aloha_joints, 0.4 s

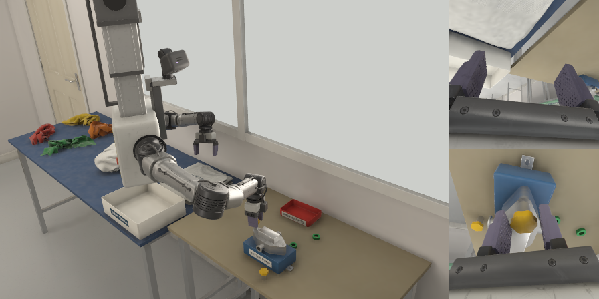R joints 94 71 -115 121 80 -72 91, 405 -356 147, 0 0 -100, 64 77 0, 40. L joints 33 58 -39 136 85 -95 117, 326 221 190, -14 -32 -94, 79 -61 9, 94. Torso joints 422. Base. Camera -3 -1705 1173, 19 87 -45, 97 -25 -6
[0.581, 1.005, -0.685, 2.380, 1.492, -1.653, 2.050, 1.00, 1.646, 1.233, -2.007, 2.113, 1.400, -1.248, 1.593, 0.43, 0.422, 0.000, 0.000, 0.000]

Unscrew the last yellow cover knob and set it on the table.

[0.581, 1.005, -0.685, 2.380, 1.492, -1.653, 2.050, 1.00, 1.637, 1.236, -1.996, 2.113, 1.399, -1.252, 1.713, 0.21, 0.422, 0.000, 0.000, 0.000]
